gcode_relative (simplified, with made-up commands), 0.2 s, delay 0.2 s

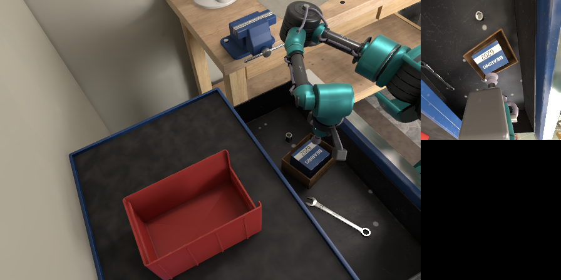R 299 -226 931, 1 -17 -98, -100 5 -2, 40. Camera 664 165 1656, -14 -59 -79, -89 42 -15

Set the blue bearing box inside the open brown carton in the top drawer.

G91 G1 X0.6 Y0.3 Z25.4
